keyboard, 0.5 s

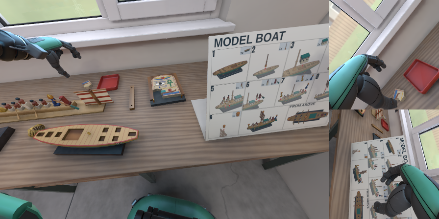R 385 117 128, 17 94 31, -86 -2 51, 49, tips 15 15 124, 24 78 125, 6 79 125, -10 41 66, -22 39 59. L -384 202 413, -11 92 38, -19 35 -92, 78, tips 15 0 125, 24 -93 125, 6 -93 126, -10 -40 66, -21 -39 60. Base. Camera 364, -5 77 63, 100 6 0

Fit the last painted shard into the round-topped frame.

L> a44 f46 w58 k9 q28 l11
